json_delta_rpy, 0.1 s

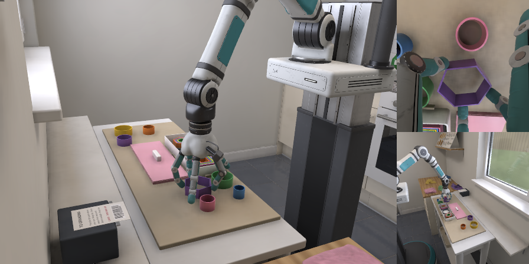R 574 192 50, 0 0 -100, 61 -79 0, 75, tips 0 -46 147, 107 -35 135, 27 37 147, -26 37 147, -111 -36 131. Base. Camera 931 947 496, -40 -85 -34, -91 41 2

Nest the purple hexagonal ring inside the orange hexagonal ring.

{"arm": {"position": {"x": -2.3, "y": -6.4, "z": 17.8}, "rotation": {"roll": 0.4, "pitch": -0.1, "yaw": -1.0}, "grip": 0.45}}
